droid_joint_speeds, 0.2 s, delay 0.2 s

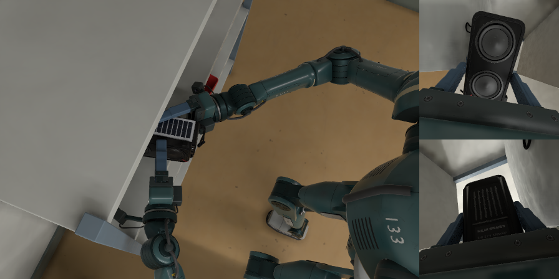R joints 34 33 -52 98 -131 -1 95, 570 -27 987, 68 72 10, -2 16 -99, 88. L joints 53 44 -64 97 -54 22 -157, 546 37 997, 40 -90 -16, 0 -17 98, 84. Torso joints 395. Camera 427 239 1805, 4 -33 -94, -93 -37 9

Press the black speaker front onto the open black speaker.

[0.07, 0.04, -0.10, -0.02, 0.03, -0.08, 0.03, 0.29, -0.04, 0.02, 0.02, 0.05, 0.00, -0.02, -0.03, 0.33, 0.000]
